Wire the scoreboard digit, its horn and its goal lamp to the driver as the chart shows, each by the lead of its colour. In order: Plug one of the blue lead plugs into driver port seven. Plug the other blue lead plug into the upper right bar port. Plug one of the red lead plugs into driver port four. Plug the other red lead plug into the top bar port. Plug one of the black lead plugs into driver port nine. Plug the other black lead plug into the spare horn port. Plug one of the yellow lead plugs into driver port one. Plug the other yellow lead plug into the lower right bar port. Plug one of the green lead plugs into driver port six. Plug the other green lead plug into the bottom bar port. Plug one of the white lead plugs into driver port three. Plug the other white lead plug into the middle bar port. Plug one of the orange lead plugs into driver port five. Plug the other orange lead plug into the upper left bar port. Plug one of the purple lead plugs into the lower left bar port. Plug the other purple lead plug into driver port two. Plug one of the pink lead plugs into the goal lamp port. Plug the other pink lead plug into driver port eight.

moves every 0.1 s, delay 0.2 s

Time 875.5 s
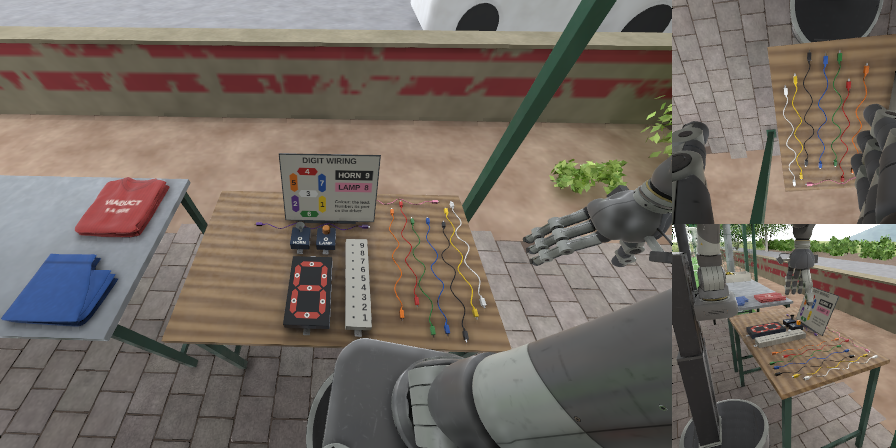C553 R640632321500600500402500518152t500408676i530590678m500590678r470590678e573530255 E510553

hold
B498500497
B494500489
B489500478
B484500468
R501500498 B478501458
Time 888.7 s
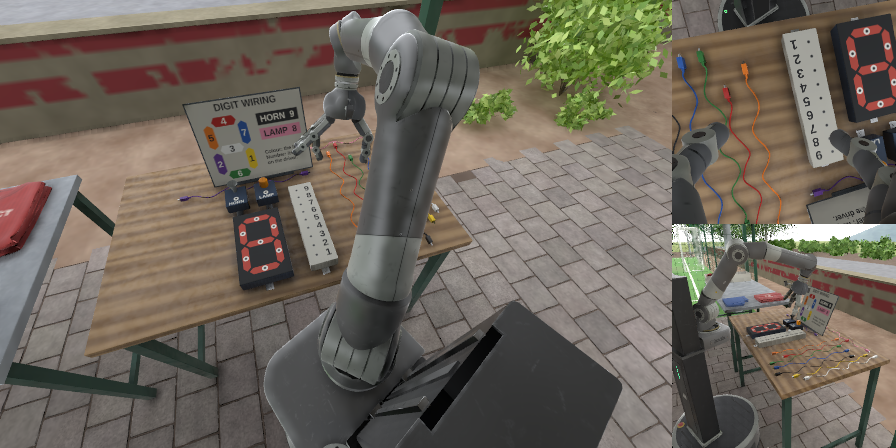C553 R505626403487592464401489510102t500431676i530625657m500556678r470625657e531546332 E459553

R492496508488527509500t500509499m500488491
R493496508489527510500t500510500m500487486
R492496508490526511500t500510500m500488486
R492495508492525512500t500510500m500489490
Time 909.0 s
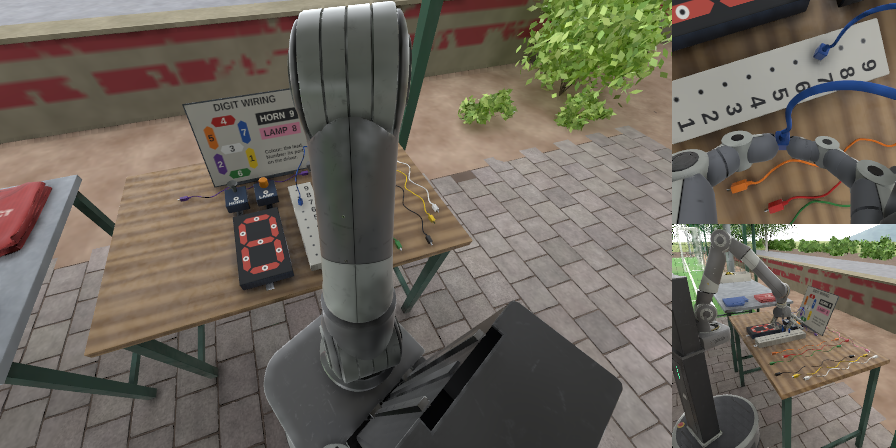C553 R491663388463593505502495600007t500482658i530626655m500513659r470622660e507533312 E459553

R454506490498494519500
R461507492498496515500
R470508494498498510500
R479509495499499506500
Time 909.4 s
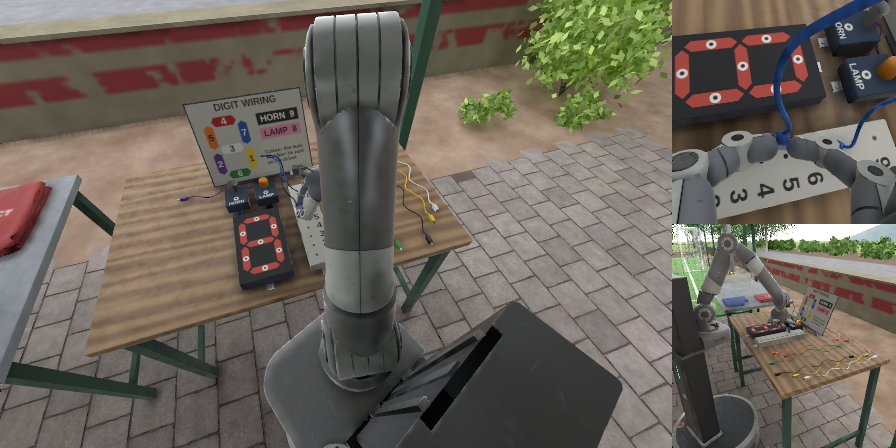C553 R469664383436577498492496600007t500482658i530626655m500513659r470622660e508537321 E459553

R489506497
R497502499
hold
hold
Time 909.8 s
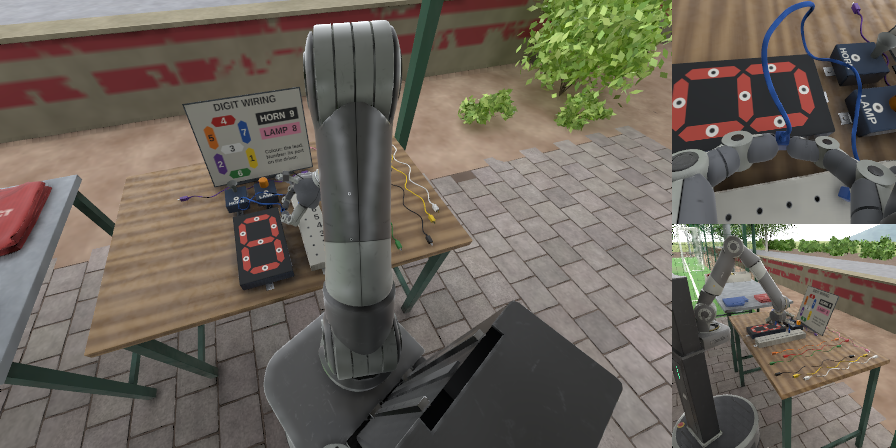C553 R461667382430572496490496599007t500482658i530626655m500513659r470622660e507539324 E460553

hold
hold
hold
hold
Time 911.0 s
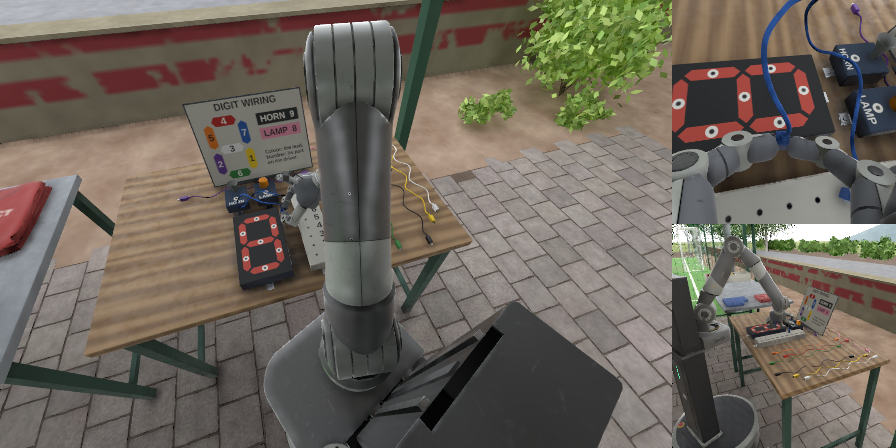C553 R461667382430571496490496599007t500482658i530626655m500513659r470622660e507539324 E459553

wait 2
R494503499500500501500
R488506499
R483509498499499501500
R482511497499499502500
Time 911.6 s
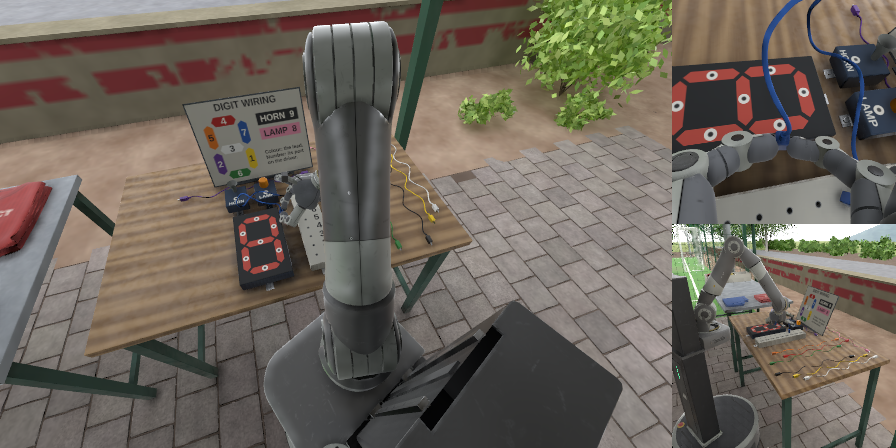C553 R458668381430571496490496599007t500482658i530626655m500513659r470622660e506540325 E459553

R485513498500500501500
R488513498
R492512498
R497510500
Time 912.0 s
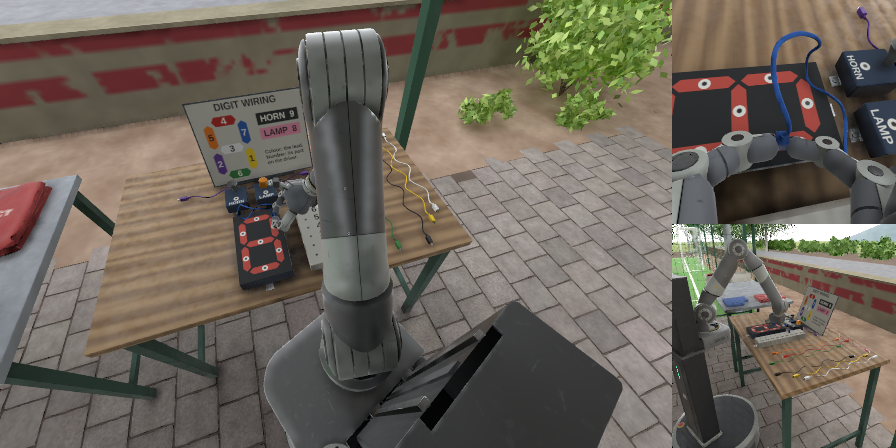C553 R451674380429570495490497599007t500482658i530626655m500513659r470622660e504543330 E459553

R499508500
R500508500
R500507500
R499508500
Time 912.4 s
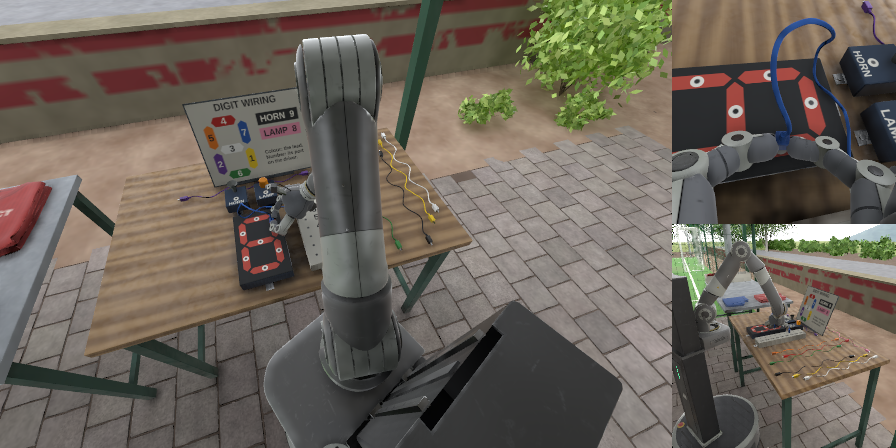C553 R450678380429570495490497599007t500482658i530626655m500513659r470622660e503545333 E459553

R499509500
R499510500
R498510500
hold
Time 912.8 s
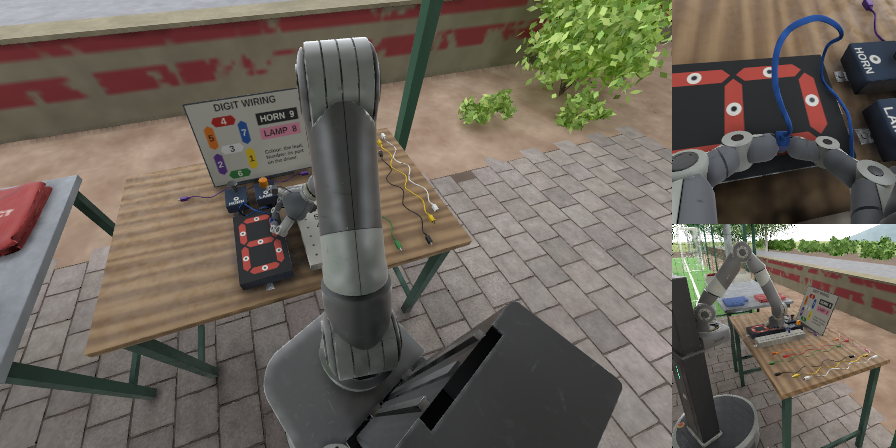C553 R450680381429570495490497599007t500482657i530626655m500513659r470622660e503546335 E459553

hold
R499503500t500492501i500498502m500502499r500504497
R500500500t500490501m500514501r500504496
Rt500490501m500516501r500505495
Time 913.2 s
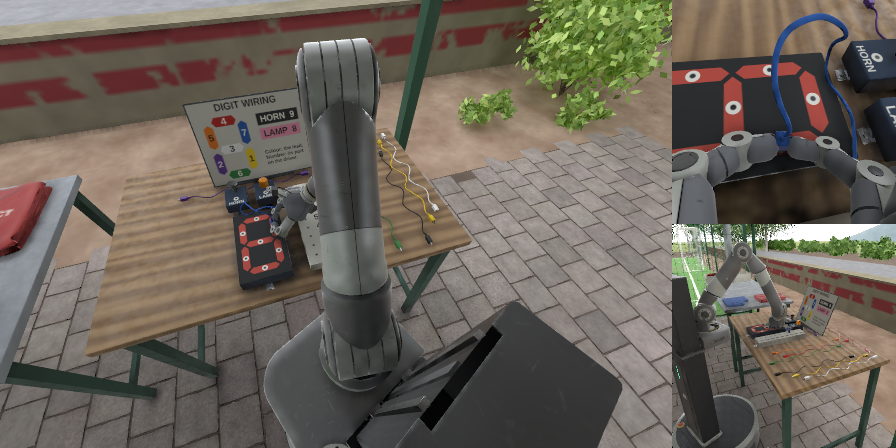C553 R450680381429570495490496599007t500482657i530626656m500512659r470622659e503546334 E459553

R501498500m500515502
R507487501t500499500m500503501
R514475502500499500500t500501500m500497500r500501499
R522464504501491501500t500502500m500495500
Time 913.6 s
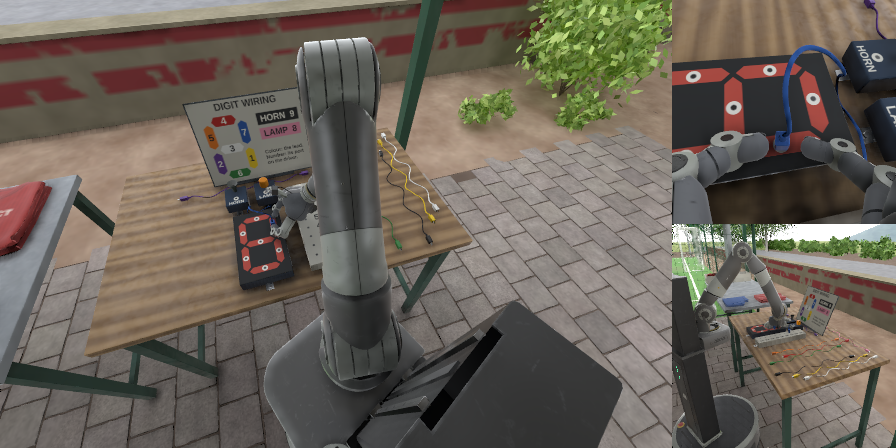C553 R451678380429570495490497599031t500473658i530624657m500528660r470626655e504545332 E459553

R529457507501482501500r500500499
R534457510500475500500r500499501
R537459511500470500500
R539462513501468500500r500499502
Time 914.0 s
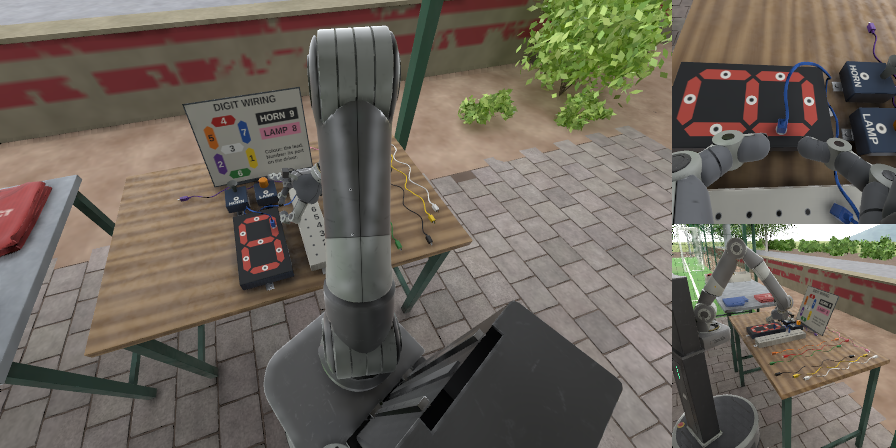C553 R463660383431570479467495594025t500474658i530624657m500523660r470626655e509541328 E459553

R542466515501468500500
R543472516500468501500
R544478518499469501500
R544484520499471501500
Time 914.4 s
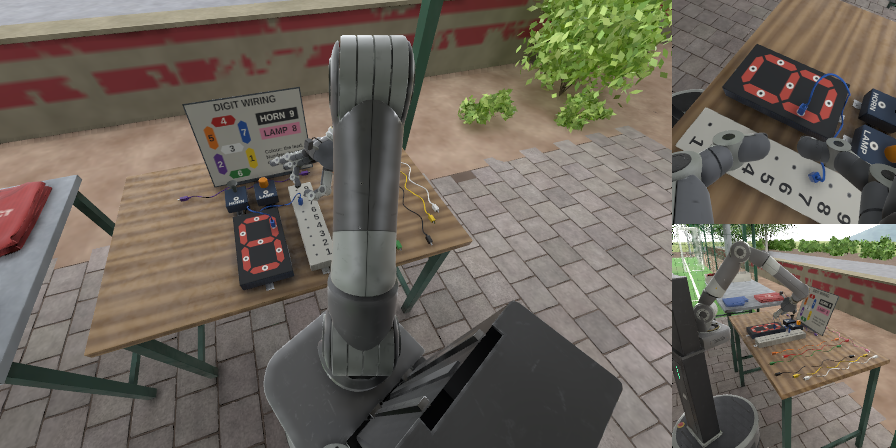C553 R482645388448571452427492568025t500475658i530624657m500523660r470625657e515547336 E459553

R543490520500473501500
R543496520500474501500
R544502520499475501500e508532527
R546507520499475500500
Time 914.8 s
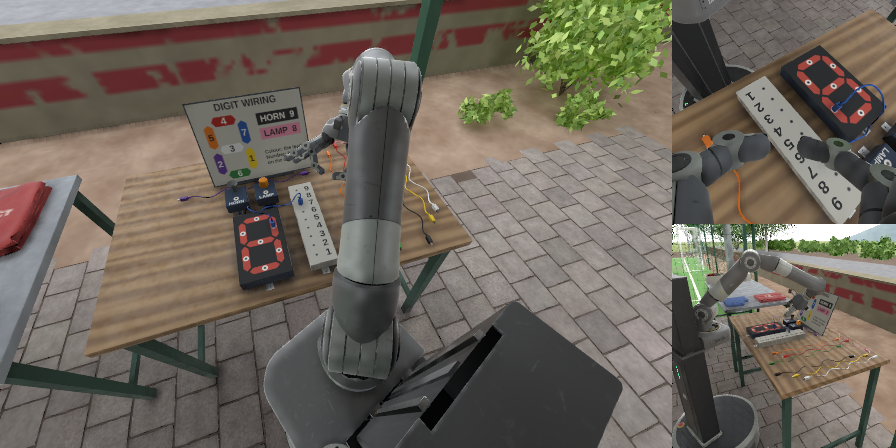C553 R502640396471571435406491532025t500475658i530624657m500523660r470625657e522559348 E459553

R547519515500476500500
R549531509500477501500
R544542500500479500500
R535550493500482500500
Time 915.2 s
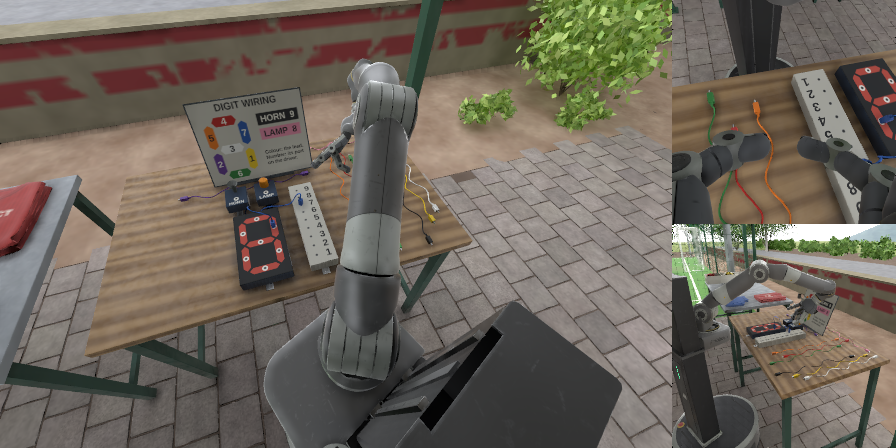C553 R523648403495570429401489497025t500475658i530624657m500523660r470625657e525572357 E460553

R524552487500486500500
R517550484500489500500
R511544484501492500500
R507537486501495500500e510505500
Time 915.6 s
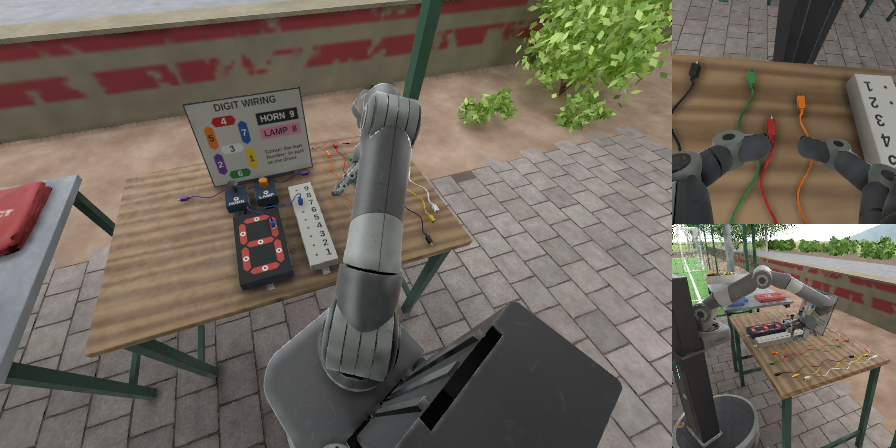C553 R536670397510569429404488475025t500475658i530624657m500523660r470625657e529576359 E459553

R504529488501497500500e510505500
R503522491501498500500
R501512495
hold
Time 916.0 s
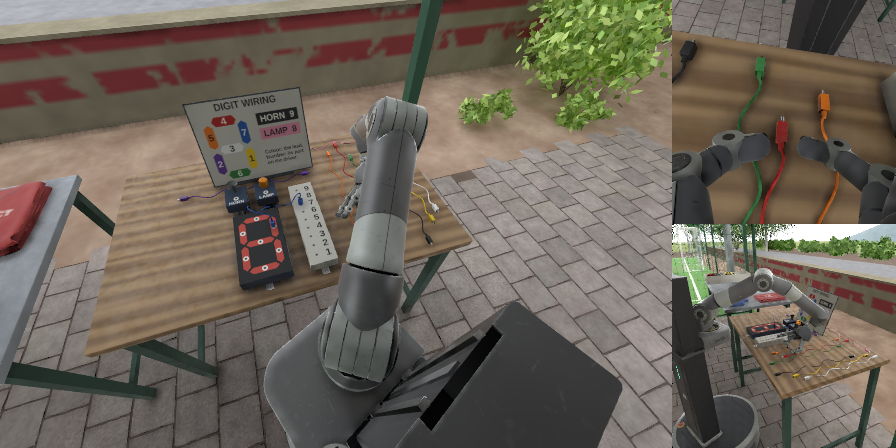C553 R538684392514570430405489470025t500475658i530624657m500523660r470625657e532579360 E459553

hold
hold
R500504496
R500509492
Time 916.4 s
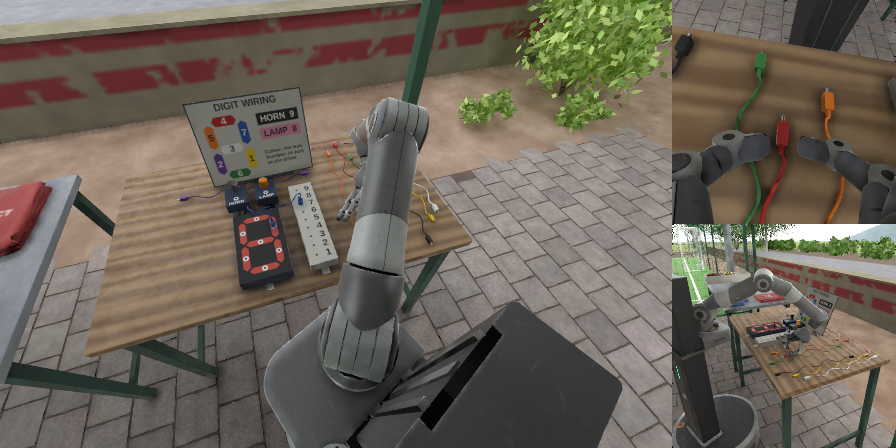C553 R538685392514570430405489469025t500475658i530624657m500523660r470625657e533579359 E459553

R501512492500501500500
R501513493
R500511495
R499508498
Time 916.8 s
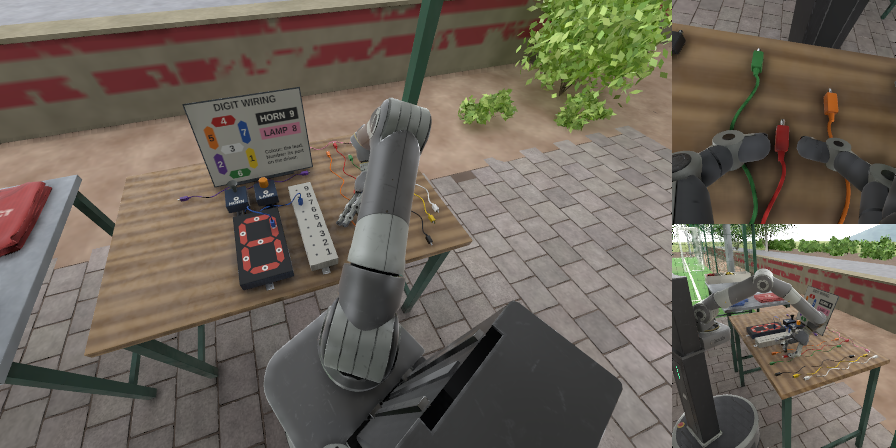C553 R538690388514570430405489470025t500475658i530624657m500523660r470625657e534580360 E459553

R499505499
Rr500501499
hold
hold
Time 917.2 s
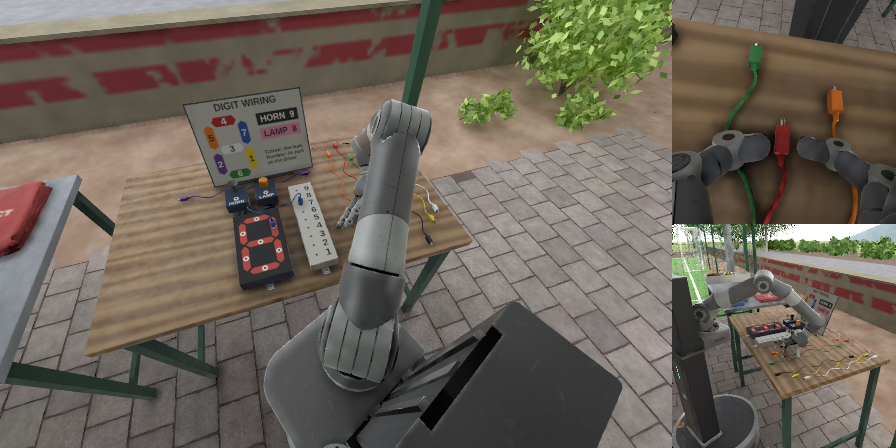C553 R538692388514571430405489470024t500475658i530624657m500523660r470626656e534580360 E459553

Rt500505500m500495500r500499501
hold
Rm500495500
Rt500504500m500495500
R499502499t500504500m500495500
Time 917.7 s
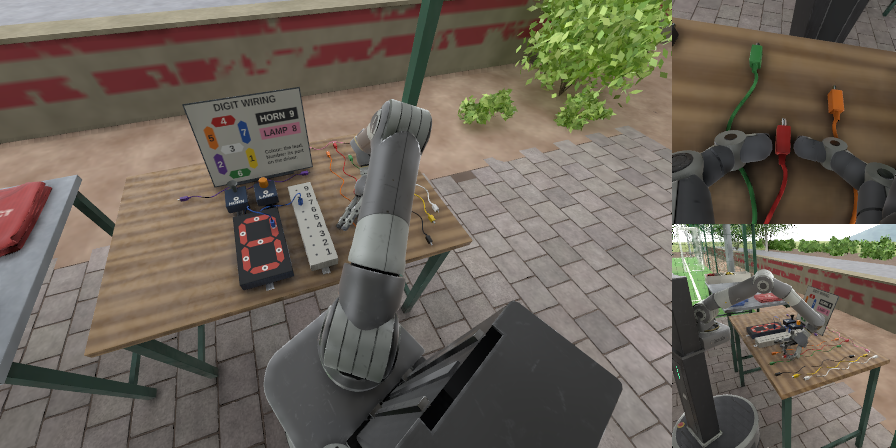C553 R538692388514571431405489470017t500477658i530624657m500518660r470626656e534580360 E459553

Rm500495500
Rt500504500m500495500
Rt500500499m500499499
Rt500510495i500497502m500485491r500497503
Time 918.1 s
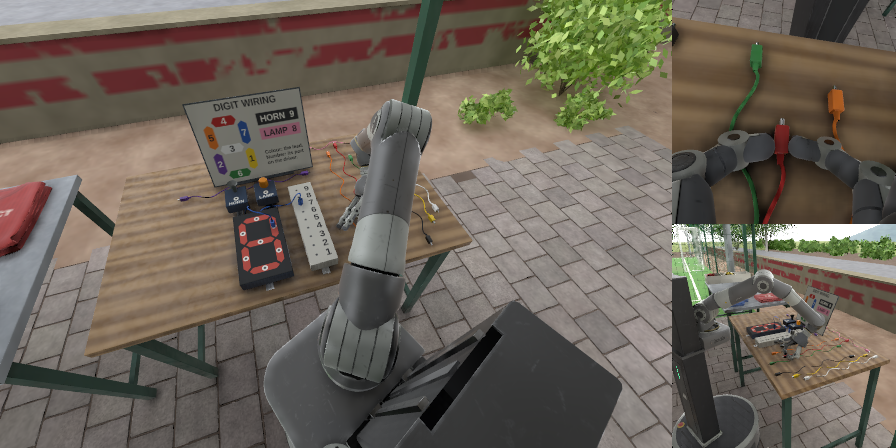C553 R538692388514571431405489470011t500479658i530624657m500514661r470626656e534580360 E459553

Rt500519489i500494505m500472480r500494506
Rt500525484i500493506m500465471r500491508
Ri500492506m500465472
Ri500492506
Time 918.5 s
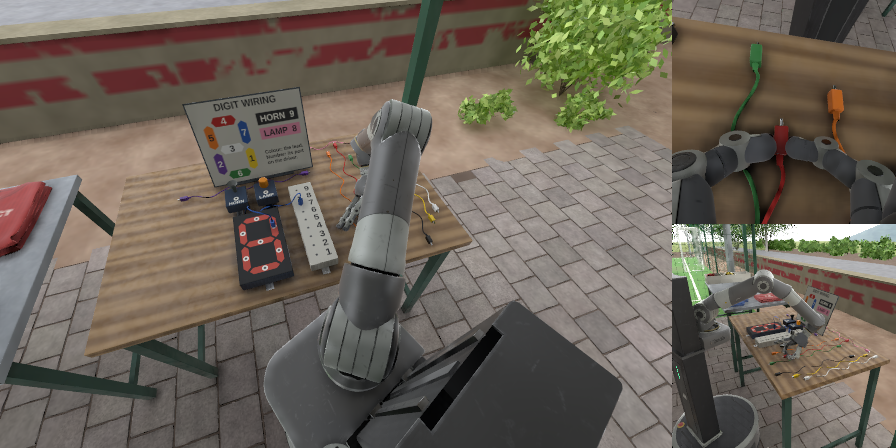C553 R538692388513571430405489470007t500481657i530620661m500512659r470624658e535580360 E459553

Rt500524484i500492506r500490508
Ri500492505r500490508
Ri500492505m500464472
Ri500492505
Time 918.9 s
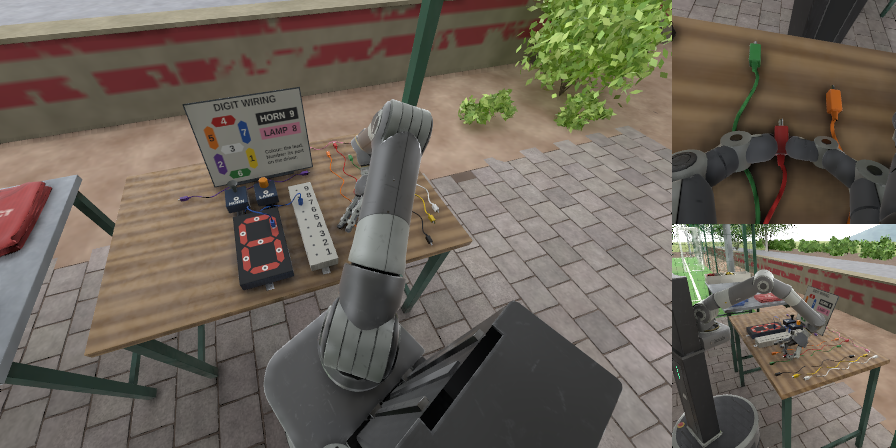C553 R538692388512571430405488471007t500481657i530610668m500512659r470621661e535580360 E459553

Ri500517487r500507493
Ri500521484m500464471r500511489
Rr500513487
Rt500524484r500505496
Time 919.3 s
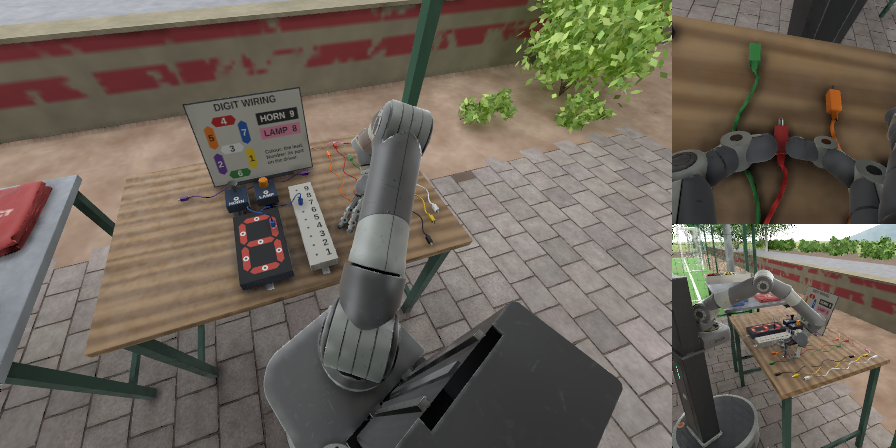C553 R538692388513571430405488470007t500482657i530618662m500512660r470625657e535580360 E459553

Rr500497503
Rr500494506
Rr500495505
hold
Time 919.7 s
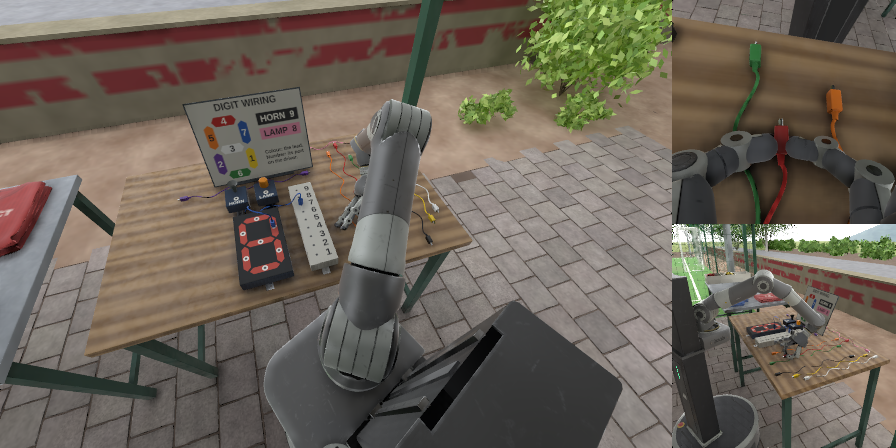C553 R538692388514570430405489470007t500482657i530626656m500512660r470626656e534580360 E459553

hold
hold
R499490506
R496477513500503500500
R494463519499511499500
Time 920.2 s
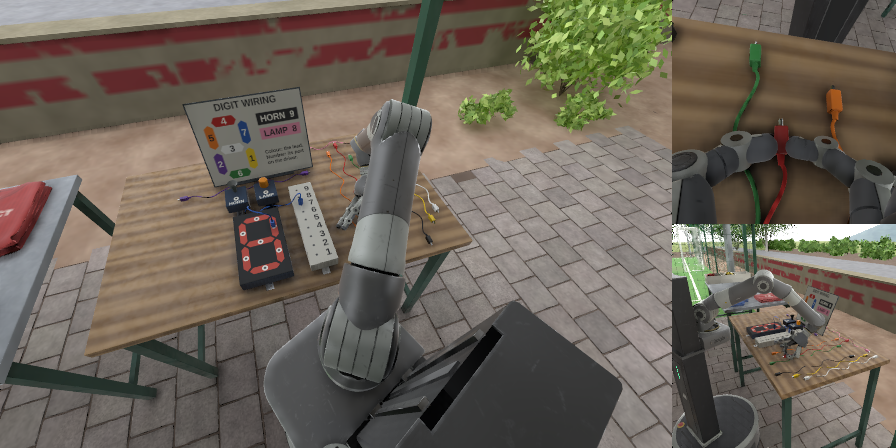C553 R538690389513570430405489470007t500482658i530626656m500512660r470624657e534580360 E459553

R494453521498519498500
R494446520498524498500
R494442515497527498500
R496441505497527498500
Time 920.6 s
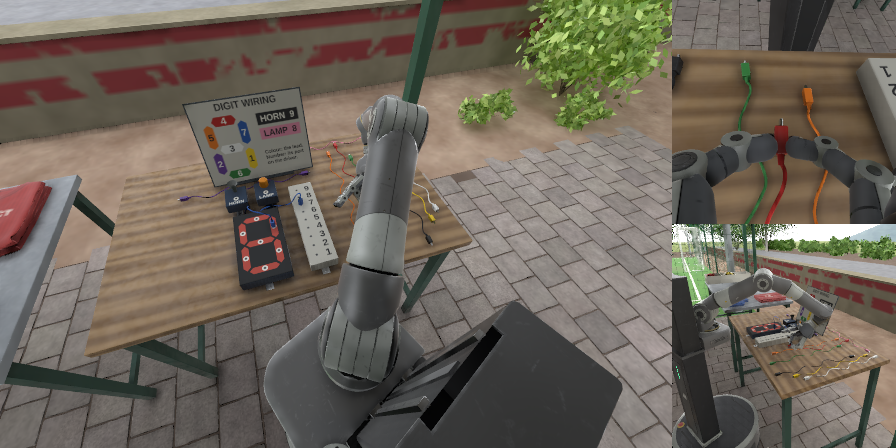C553 R535670397497569428401491495007t500482658i530626655m500512660r470624657e533578359 E459553

R498446494497525499500
R499456481498522499500
R500468472499518499500e512462467
R495476467502516498500e508456460
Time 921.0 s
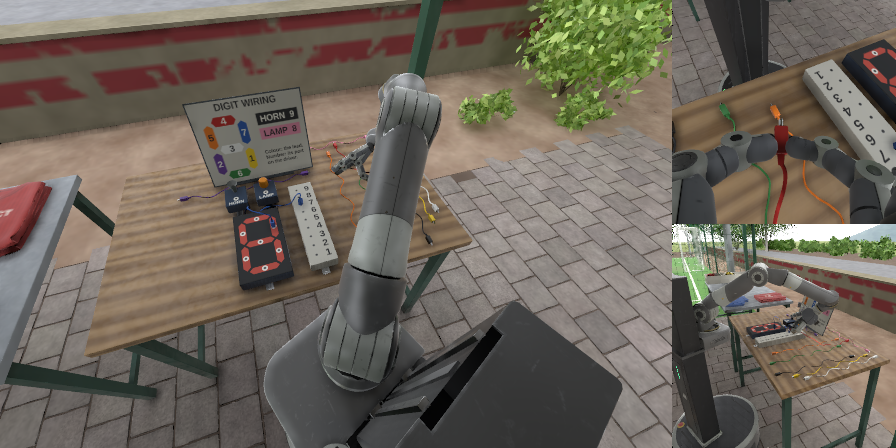C553 R533647396472568432406493533007t500482658i530626655m500512660r470624657e536567351 E459553

R489482465506516496500e496451453
R479489470510515493500
R470497478513513491500
R465501485516512489500
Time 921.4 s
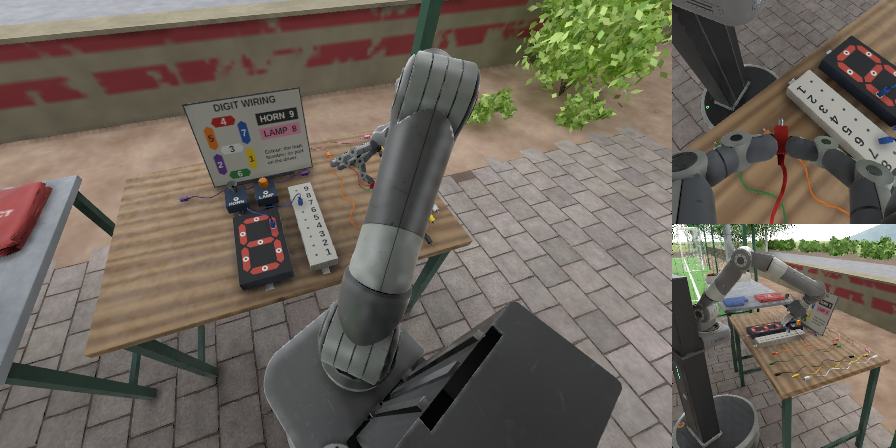C553 R527639382462576447416495554007t500482658i530626655m500512660r470624657e534546331 E459553

R466504490518511486500
R466507493519510484500
R466510497520509483500
R467511499519509481500
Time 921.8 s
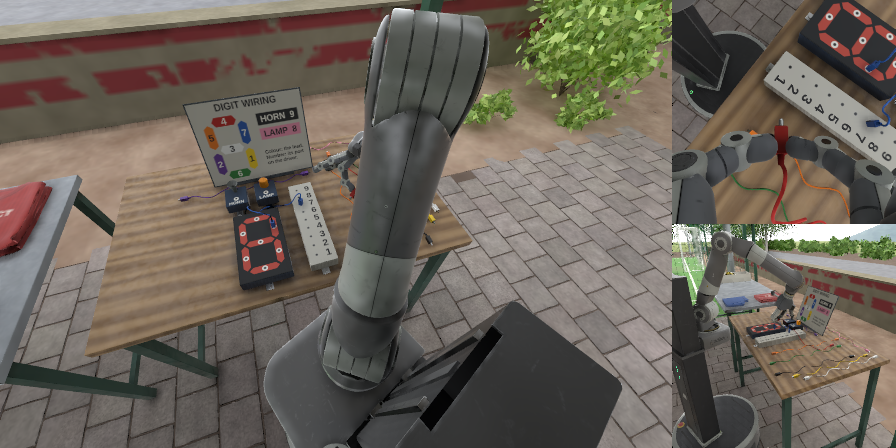C553 R512642378472593475426496567007t500482658i530626655m500512660r470624657e520532308 E459553

R469511499518509482500
R473510500516507484500
R476510500514506485500
R477511500512506486500
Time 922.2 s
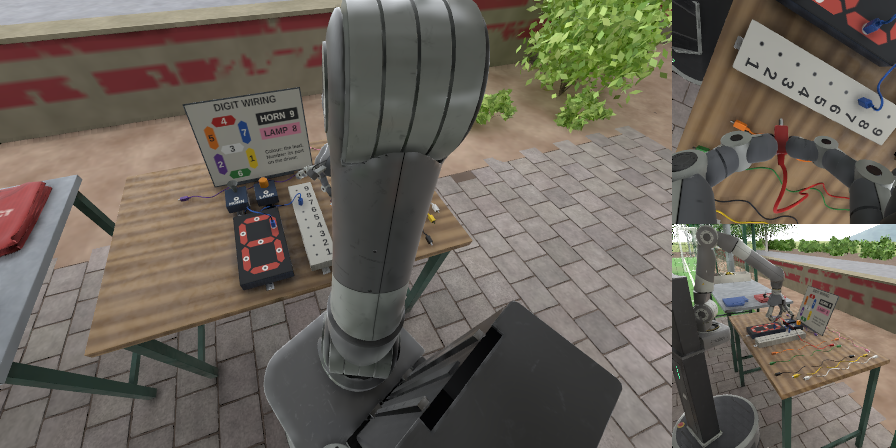C553 R499647378497600502434497575007t500482658i530626655m500512660r470624657e512527292 E460553

R478513500511506486500
R479514501511506485500
R479514501511505485500
R480516500511506485500
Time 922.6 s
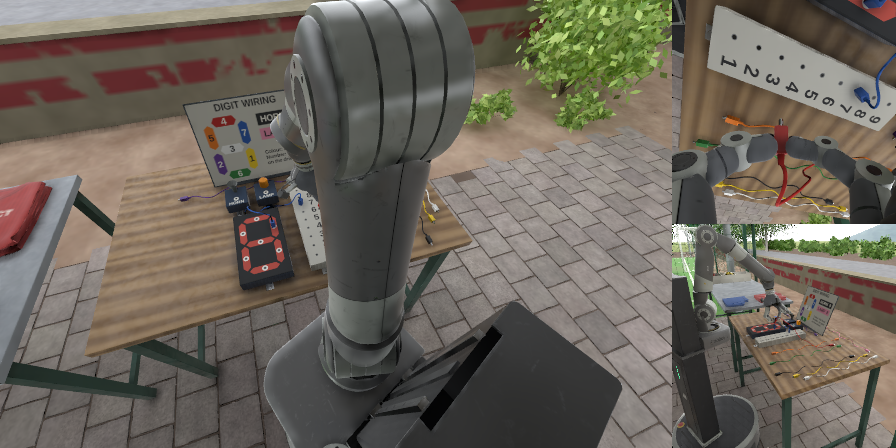C553 R490653378520596518441497581007t500482658i530626655m500512660r470624657e508528293 E459553

R481520500511507484500
R482522501511506483500
R485523501511506483500
R489522501510506485500
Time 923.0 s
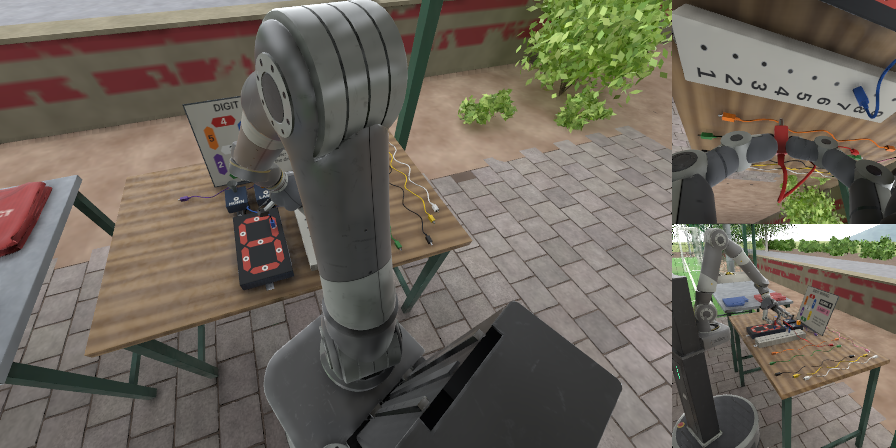C553 R482661378545584530449497586007t500482658i530626655m500512660r470624657e497532306 E459553

R494521500507504489500
R497516500503502493500e482516520
R500508500
R501502500501500499500
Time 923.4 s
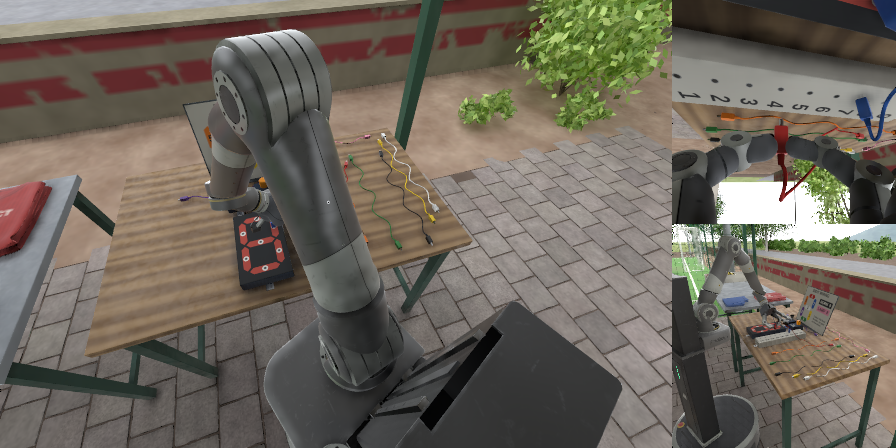C553 R479669378560572534454497589007t500482658i530626655m500512660r470624657e485541319 E460553

hold
hold
hold
R500504500
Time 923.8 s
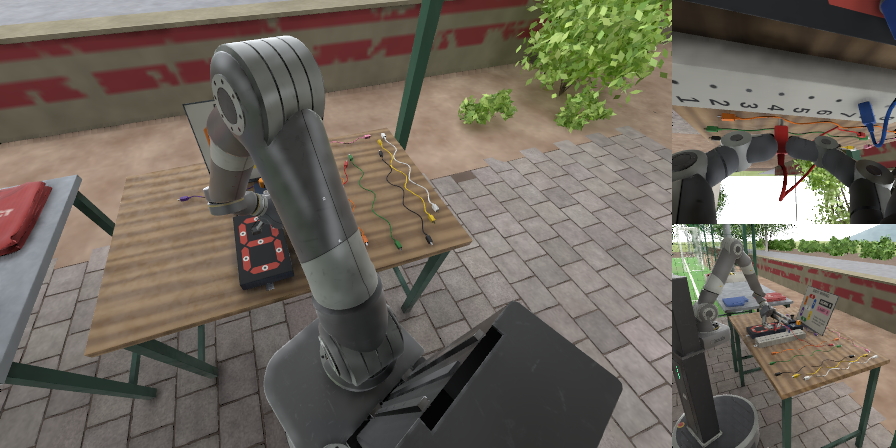C553 R479670378561571535454496589007t500482658i530626655m500512660r470624657e484541319 E460553

R500509500499500500500
R499512500
R500512500
R500509500
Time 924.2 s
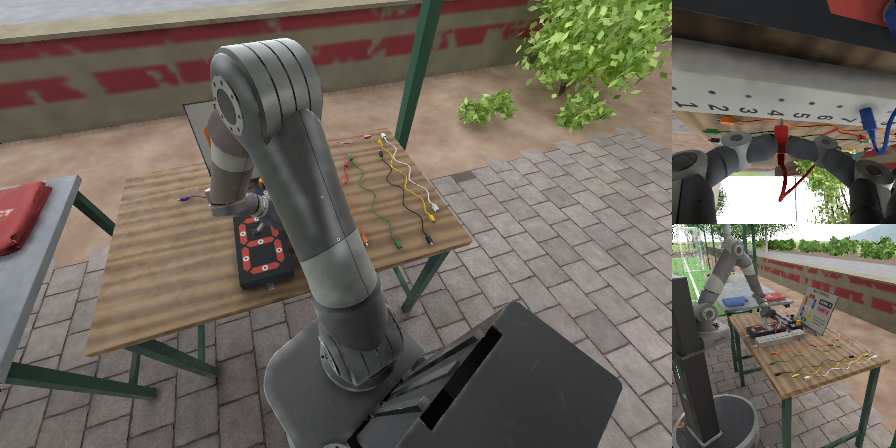C553 R479673378561571534454497589007t500482658i530626655m500512660r470624657e483543321 E460553

R500507500
R500507500
R500507500
R500507500
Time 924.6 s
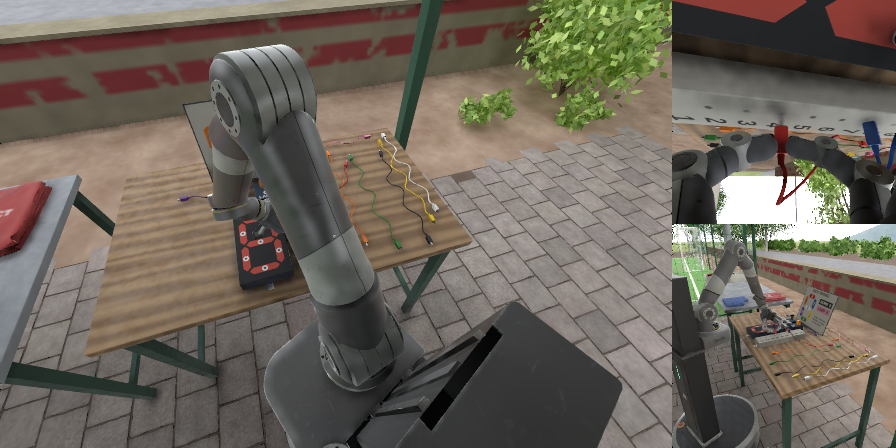C553 R479677378561571534454497589007t500482658i530626655m500512660r470624657e481545324 E459553

R500507500
R501509500
R501510501
hold
